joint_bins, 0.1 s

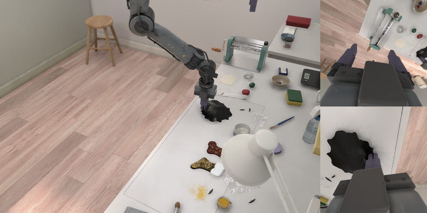R joints -7 -8 -13 60 16 -54 100, 298 -122 14, 1 0 -100, -98 19 -1, 3. L joints 14 14 4 87 44 -108 -50, 482 415 326, 0 0 -100, 0 -100 0, 94. Torso joints 787. Base. Camera 337 -1269 909, -17 77 -62, 98 21 -1

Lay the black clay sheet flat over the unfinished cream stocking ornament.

128 128 128 128 128 128 128 63 128 128 128 128 128 128 128 255 128 128 128 128
